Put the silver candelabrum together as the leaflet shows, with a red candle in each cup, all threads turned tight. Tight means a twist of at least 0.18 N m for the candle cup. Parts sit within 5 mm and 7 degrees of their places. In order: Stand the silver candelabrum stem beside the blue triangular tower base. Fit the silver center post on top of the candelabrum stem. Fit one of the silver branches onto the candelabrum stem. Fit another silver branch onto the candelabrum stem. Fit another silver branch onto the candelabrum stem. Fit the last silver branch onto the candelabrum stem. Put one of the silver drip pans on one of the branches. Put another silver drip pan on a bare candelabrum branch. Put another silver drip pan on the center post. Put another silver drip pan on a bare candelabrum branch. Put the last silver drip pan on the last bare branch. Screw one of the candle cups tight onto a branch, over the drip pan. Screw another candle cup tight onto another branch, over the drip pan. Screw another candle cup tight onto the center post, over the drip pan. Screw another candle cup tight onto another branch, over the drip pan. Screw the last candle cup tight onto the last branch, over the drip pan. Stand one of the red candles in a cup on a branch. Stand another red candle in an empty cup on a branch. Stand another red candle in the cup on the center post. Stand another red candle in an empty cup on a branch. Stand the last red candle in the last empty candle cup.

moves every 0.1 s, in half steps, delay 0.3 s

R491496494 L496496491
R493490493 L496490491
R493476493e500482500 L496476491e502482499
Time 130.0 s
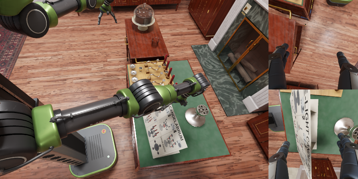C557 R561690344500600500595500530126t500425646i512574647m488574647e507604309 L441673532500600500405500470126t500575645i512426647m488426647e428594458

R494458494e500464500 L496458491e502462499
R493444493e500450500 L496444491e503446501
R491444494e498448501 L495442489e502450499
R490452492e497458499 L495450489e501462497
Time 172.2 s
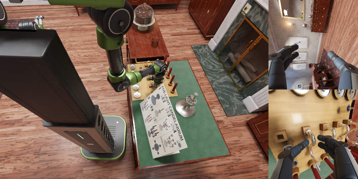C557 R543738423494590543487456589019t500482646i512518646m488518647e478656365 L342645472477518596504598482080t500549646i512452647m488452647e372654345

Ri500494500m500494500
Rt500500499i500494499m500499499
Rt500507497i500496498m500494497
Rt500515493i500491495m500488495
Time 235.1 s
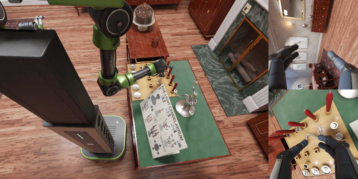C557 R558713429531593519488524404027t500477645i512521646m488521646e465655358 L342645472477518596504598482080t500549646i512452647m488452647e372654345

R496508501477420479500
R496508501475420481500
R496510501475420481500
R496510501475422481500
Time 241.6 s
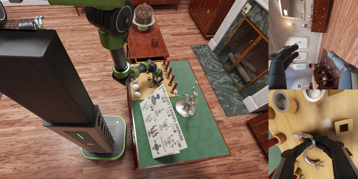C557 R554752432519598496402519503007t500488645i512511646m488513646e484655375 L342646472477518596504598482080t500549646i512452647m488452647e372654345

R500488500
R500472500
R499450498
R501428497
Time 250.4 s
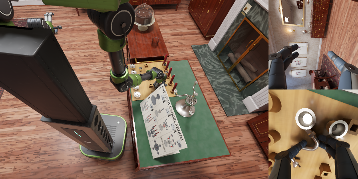C557 R556752422500600500412500452031t500475646i512523647m488522647e481656365 L355645483487518597502598482080t500549646i512452647m488452647e372654354

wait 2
R502498503
R507498510
R511498519
R514498524
R514498524
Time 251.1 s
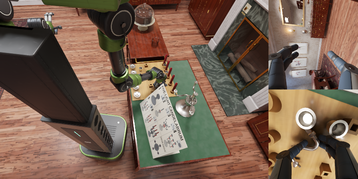C557 R556752422500600500412500452030t500476646i512523647m488523647e482656365 L355645483487518598502598482080t500549646i512452647m488452647e372654354

R512498521
R507498514
hold
hold
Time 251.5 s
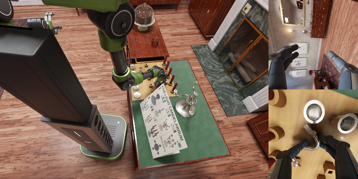C557 R558752426500600500412500452030t500476646i512523647m488523647e485656368 L355645483487518597502598482080t500549646i512452647m488452647e372654354

hold
R495480496
R491460494
R487444494501508497500
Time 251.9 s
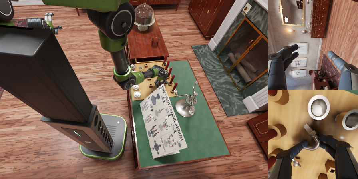C557 R559752427500600500412500452030t500476646i512523647m488523647e486656369 L355645483487518597502598482080t500549646i512452647m488452647e372654354

R485442496502516496500t500501500i500499500m500499500
R483450499503530493500
R486462504502544492500
R487472509501556487500i500499500
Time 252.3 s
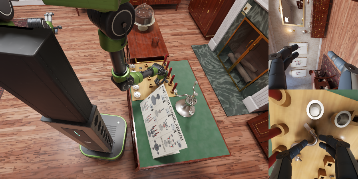C557 R557745427501600500411501455029t500477646i512523647m488523647e482656365 L355645483487518597502598482080t500549646i512452647m488452647e372654354

R491478511502566484500
R490480514501572483500
R493484514499574481500
R493488514498572482500
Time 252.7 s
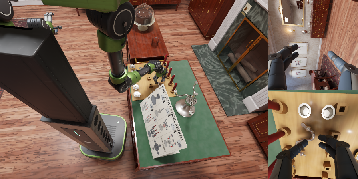C557 R555740428507600500402507482028t500477646i512522647m488522647e480656364 L355645483487518597502598482080t500549646i512452647m488452647e372654353

R493494512494568484500
R495502511494560487500
R498512508495548489500
R501524502497532495500
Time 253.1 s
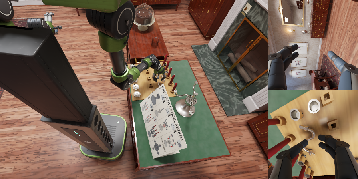C557 R554738430516599494404516522028t500477646i512522647m488522647e483656370 L355646483487518597502598482080t500549646i512452647m488452647e372654353

R503530498
R504524495
R502512496500502500500
hold
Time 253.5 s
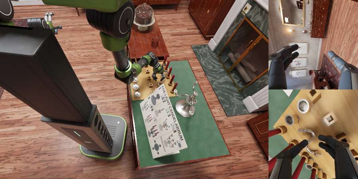C557 R554741431518598488412521542028t500477646i512522647m488522647e488655378 L355646483487518597502598482080t500549646i512452647m488452647e372654353

R499500498
hold
hold
R502510499501500502500
R505524497501500504500
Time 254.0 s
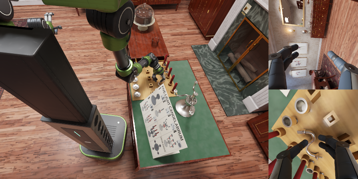C557 R555743431518598488412521543028t500477646i512522647m488522647e488654379 L355645483487518597502598482080t500549646i512452647m488452647e372654353

R507532496
R507534496
R504530495
R505524497t500505500i500496500m500495500
R503518498i500495500m500494500
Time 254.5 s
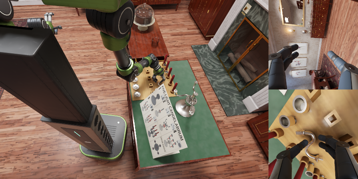C557 R555747430516598488412520543028t500477646i512522647m488522647e490654381 L355645483487518598502598482080t500549646i512452647m488452647e372654353

R501512497t500505500i500495500m500494500
Rt500505500i500495500m500494500
Rt500505500i500495500m500494500
Rt500505500i500495500m500494500
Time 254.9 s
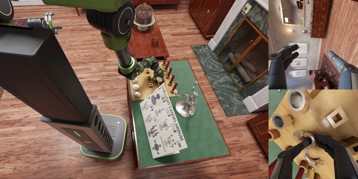C557 R556751430516598488412519543020t500481646i512518647m488518647e492653384 L355645483487518597502598482080t500549646i512452647m488452647e372654353

Rt500505500i500495500m500494500
Rt500501500i500495500m500499499
Rt500502500i500499500m500497499
Rt500509496i500494497m500491496
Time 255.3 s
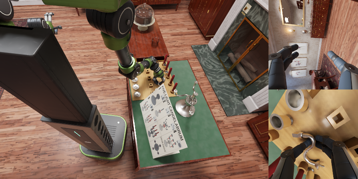C557 R556751430516598488412519543009t500487646i512513647m488512647e492653384 L355645483487518598502598482080t500549646i512452647m488452647e372654353

Rt500517492i500489495m500485494
Rt500522488i500484492m500481491
Rm500482492
Ri500485493
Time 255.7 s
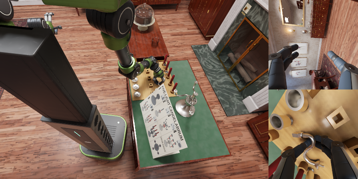C557 R556751430516598488412519543006t500488646i512511647m488511647e492653384 L355646483487518597502598482080t500549646i512452647m488452647e372654353

Rt500520490m500482492
R499486498
R499468498
R500440493503502501500
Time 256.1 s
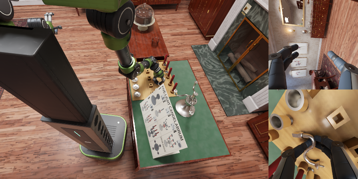C557 R556751430516598488412519543005t500489645i512510646m488511647e492653384 L355645483487518597502598482080t500549646i512452647m488452647e372654353

R500414486507506503500
R501392468513514508500
R498378451518524517500
R500372435522532522500
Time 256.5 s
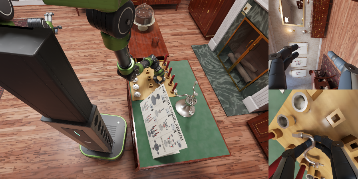C557 R556744429515598489412518544005t500489645i512510646m488511647e489654378 L355646483487518597502598482080t500549646i512452647m488452647e372654353

R499370426525536527500
R500370421528538527500
R501372418529538526500
R504374416533540524500
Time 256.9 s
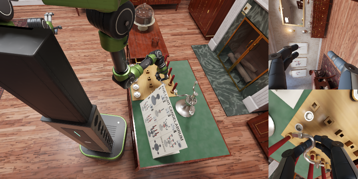C557 R556724421503600499419503559005t500489645i512510646m488511647e483656368 L355645483487518598502598482080t500549646i512452647m488452647e372654353

R509378410535540524500
R519386403539542522500
R532396397540544521500
R545410391543546517500
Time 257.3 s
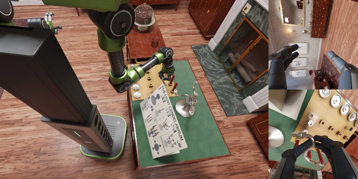C557 R557703408491598519436480574005t500489645i512510646m488511647e479656363 L355646483487518598502598482080t500549646i512452647m488452647e372654353

R562426387543546514500
R577448384542544513500
R590470387541542511500
R601486392540540509500
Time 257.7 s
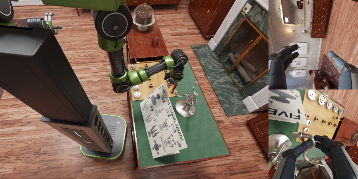C557 R563687391489589545459455579005t500489645i512510646m488511647e482656363 L355645483487518598502598482080t500549646i512452647m488452647e372654353

R609498401542540508500
R617506412543542507500
R623510425545542506500
R629516445544544504500
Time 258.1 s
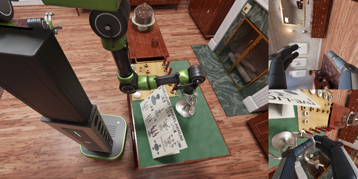C557 R580684374496575566481434573005t500489645i512510646m488511647e496654360 L355645483487518598502598482080t500549646i512452647m488452647e372654354

R634520466544544502500
R633528483543542500500
R628536497542542498500
R602548504535536498500
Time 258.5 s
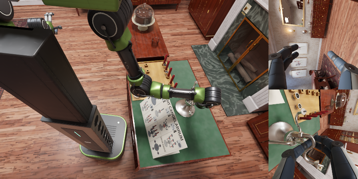C557 R601686365512555583500417555005t500489645i512510646m488511647e512649352 L355645482487518598502598482080t500549646i512452647m488452647e372654354

R559562509523526499500
R519568511513516501500
R493562512
R485546510
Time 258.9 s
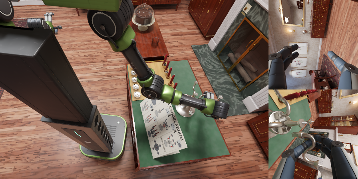C557 R620693365529536589509407535005t500489645i512510646m488511647e524643348 L355645482487518598502598482080t500549646i512452647m488452647e372654354

R487526506
R492510503500500500500
hold
hold
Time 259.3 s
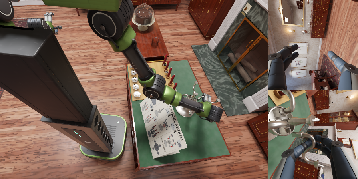C557 R619702366532534588511406533005t500489645i512510646m488510647e524643348 L355645483487518598502598482080t500549646i512452647m488452647e372654354

R499498498
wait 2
R492502503499502496500
R486506507500502493500
R484510508501504490500
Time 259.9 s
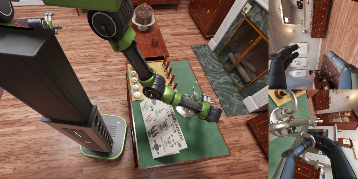C557 R619702366531534589511406533005t500489645i512510646m488510647e524643348 L355645483487518598502598482080t500549646i512452647m488452647e372654354

R486508507501504490500
R491508504
R494508502
R497508499
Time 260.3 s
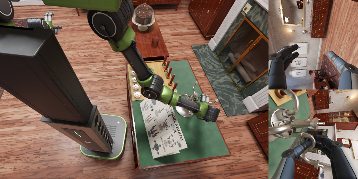C557 R618704367534533588508406532005t500489645i512510646m488510647e520645349 L355645483487518598502598482080t500549646i512452647m488452647e372654354

R497510499
R497510499
R497510499
hold
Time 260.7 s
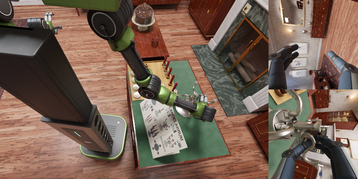C557 R617705368535532588506406532005t500489645i512510646m488510647e520646349 L355645483487518598502598482080t500549646i512452647m488452647e372654354

hold
hold
hold
R497504499
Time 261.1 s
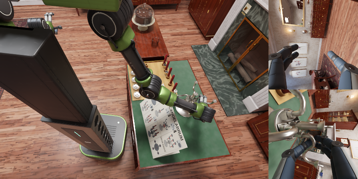C557 R617707368535532588506406532005t500489645i512510646m488510647e520645349 L355645483487518598502598482080t500549646i512452647m488452647e372654354

R497512499
R497516499
R497518499
R499516498
R499512498t500515493i500488495m500486494
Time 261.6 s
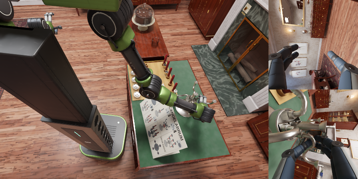C557 R617708368535532588506406532005t500489645i512510646m488511647e521645349 L355645483487518598502598482080t500549646i512452647m488452647e372654354

Rt500505498i500496498m500495498
Rt500499500i500501500m500501500
Rt500498500i500502500m500502500
Rt500497500i500503500m500503500
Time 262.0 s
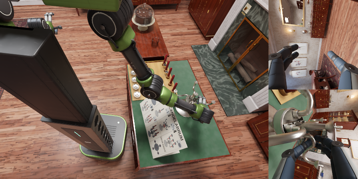C557 R617711368535532588506405532005t500489645i512510646m488511647e522644349 L355645483487518598502598482080t500549646i512452647m488452647e372654354

Rt500497500i500504500m500504500
Rt500491500i500508500m500509500
Rt500493500
Rm500505499
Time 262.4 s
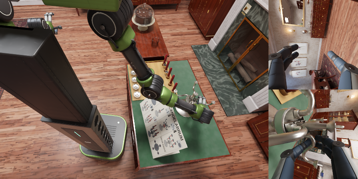C557 R617711368535532588506406532011t500485645i512513646m488513647e522644349 L355645483487518598502598482080t500549646i512452647m488452647e372654354

hold
hold
R497498499
hold
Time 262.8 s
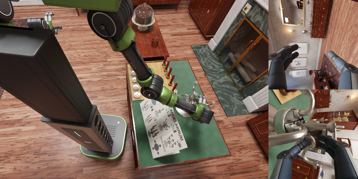C557 R617711368536532588506406532026t500478645i512520646m488521646e522644349 L355645483487518598502598482080t500549646i512452647m488452647e372654354

hold
R488492479
R481478457498500497500t500495500i500505500m500505500
R477448448492506496500t500487500i500514500m500513500
R476414453487512494500t500479500i500521500m500520500
R471390481478520496500t500482500i500518500m500518500
R460380512473526496500
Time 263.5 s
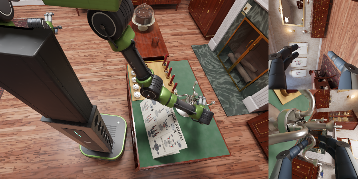C557 R615710364536533587506406533032t500475645i512523646m488524646e518646348 L355645483487518598502598482080t500549646i512452647m488452647e372654354

R439398553473532499500
R420422582474536501500
R406448601478536503500
R399462608482534505500i500501500
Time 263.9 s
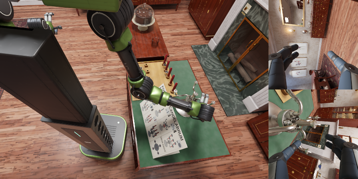C557 R611693361546543578508411544070t500456645i512542646m488543646e502653355 L355645482487518598502598482080t500549646i512452647m488452647e372654353

R396474608487532506500
R396482608491530508500
R397490605493530512500
R397494605497528514500
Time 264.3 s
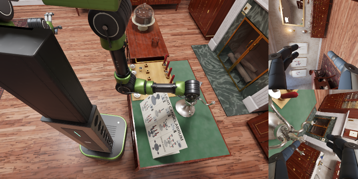C557 R596685377559553560520418553072t500455645i512543646m488544646e480656362 L355645483487518597502598482080t500549646i512452647m488452647e372654354

R396500603499528517500
R393506600502528521500
R390514595504530524500
R386522588504530528500
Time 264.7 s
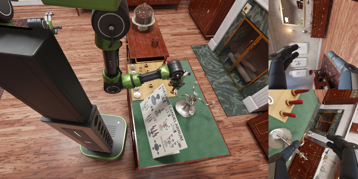C557 R579683394565560547535422552072t500455645i512544646m488544646e466655359 L355645483487518597502598482080t500549646i512452647m488452647e372654353

R382532576507530532500
R379544564506530534500
R379558545507532539500
R381570527504532543500
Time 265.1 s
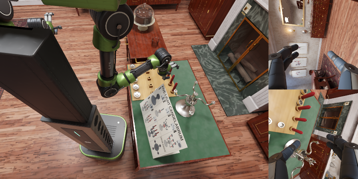C557 R561686410564568536553427543072t500455645i512544646m488544646e463654352 L355645483487518597502598482080t500549646i512452647m488452647e372654353

R385584504501530545500
R395592486499528546500
R404598468495526547500
R411602453494526545500
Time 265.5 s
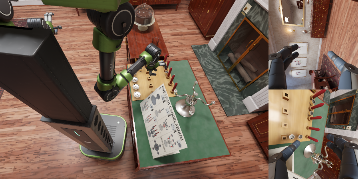C557 R541696417554579527574439529072t500455645i512544646m488544646e463654347 L355646483487518597502598482080t500549646i512452647m488452647e372654354

R416604446493526543500
R419606443492524542500
R425604445492524542500
R430600448489524541500
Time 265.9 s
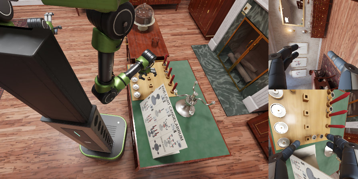C557 R525712412536592517590461517072t500455645i512544646m488544646e459652344 L355645483487518597502598482080t500549646i512452647m488452647e372654354

R440592453489522538500
R452584464487518535500
R470570477489510527500
R484556487491506518500
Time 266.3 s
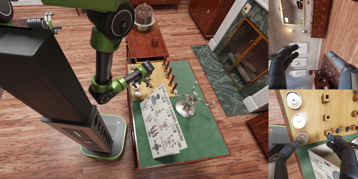C557 R512730402516598508599484506072t500455645i512544646m488544646e457652345 L354645483487518598502598482080t500549646i512452647m488452647e372654354

R493534493493502512500
hold
R499506498
hold
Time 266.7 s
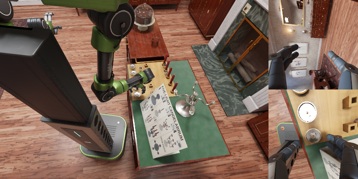C557 R507741398502600501600498500072t500455645i512544646m488544646e461653349 L355645483487518597502598482080t500549646i512452647m488452647e372654354

hold
hold
hold
hold
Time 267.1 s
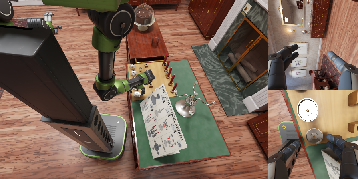C557 R507743398500600500600500499072t500455645i512544646m488544646e462654349 L355645483487518598502598482080t500549646i512452647m488452647e372654354

R502500499
hold
R502500499
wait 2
R501512502
R503524501
R503532501
R503534501
R500532500
